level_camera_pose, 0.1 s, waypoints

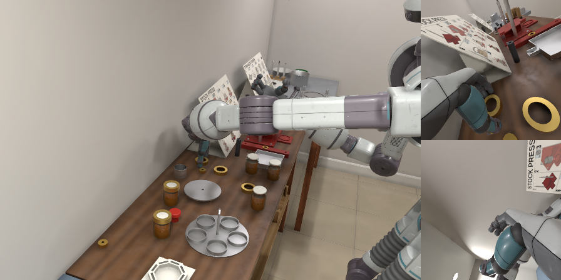R 284 472 1564, -13 -71 -70, -98 0 18, 81, tips 21 7 153, 34 108 154, 10 109 154. L 20 842 1548, 0 100 0, -13 0 -99, 70, tips 22 -13 153, 34 -104 154, 9 -103 154. Base. Camera 862, 3 43 90, 100 -7 0
R571618641487429430402500518081t500500500i500500500m500500500 L505711637500600500487500401070t500500500i500500500m500500500 B500500500

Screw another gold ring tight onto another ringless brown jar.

Rt500501500i500501500 L505711637500600500487500401069t500498500i500502500
